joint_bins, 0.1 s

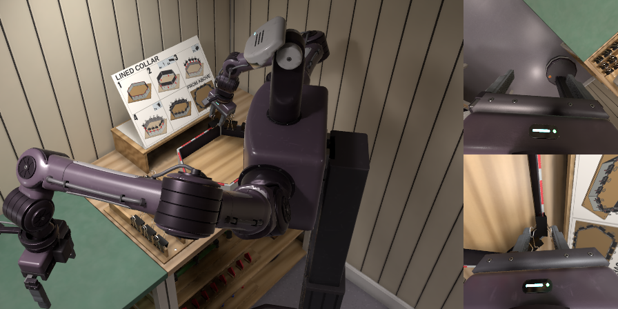R joints 96 108 -118 103 -51 -15 -155, 335 -582 155, 26 -17 -95, 78 -54 31, 44. L joints -20 139 19 93 -77 45 116, 471 394 467, 0 0 -100, 0 -100 0, 110. Torso joints 880. Base. Camera 23 898 1313, 13 -74 -67, -99 -17 0

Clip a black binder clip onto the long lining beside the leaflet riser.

127 127 127 127 130 128 128 53 128 128 128 128 128 128 128 255 128 128 128 128
